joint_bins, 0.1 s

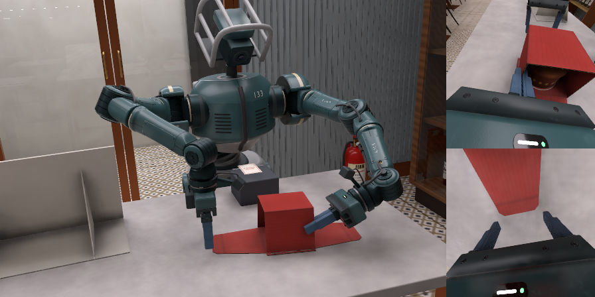R joints 115 35 -126 86 -66 71 140, 520 -214 36, -1 1 -100, 99 -15 -1, 90. L joints 92 12 -126 38 11 70 69, 614 12 56, -9 -90 -42, -98 16 -13, 1. Torso joints 255. Base. Camera 1455 -385 571, -92 22 -32, 25 97 -6

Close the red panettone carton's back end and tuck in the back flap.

128 128 128 128 128 128 128 208 127 128 128 127 128 128 128 0 128 128 128 128
